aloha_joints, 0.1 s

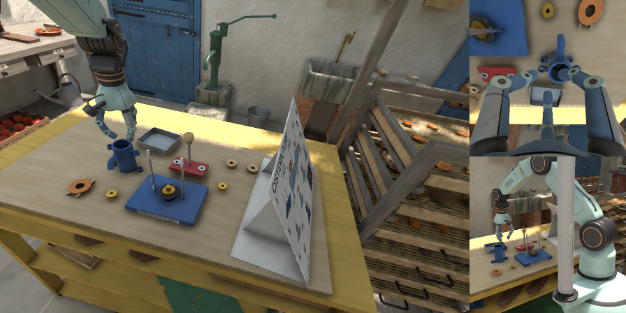R joints -18 38 85 -2 53 -41, 541 177 166, 0 0 -100, 50 87 0, 40, tips 0 -27 147, 25 14 147, -25 15 147. Torso joints 314. Base. Camera 85 -206 547, 77 10 -63, 21 -97 11
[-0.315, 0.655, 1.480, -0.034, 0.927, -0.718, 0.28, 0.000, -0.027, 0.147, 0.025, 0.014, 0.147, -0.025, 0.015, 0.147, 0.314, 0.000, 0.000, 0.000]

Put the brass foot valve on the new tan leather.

[-0.246, 0.570, 1.575, -0.029, 0.919, -0.789, 0.22, 0.000, -0.022, 0.147, 0.020, 0.011, 0.147, -0.021, 0.012, 0.147, 0.314, 0.000, 0.000, 0.000]
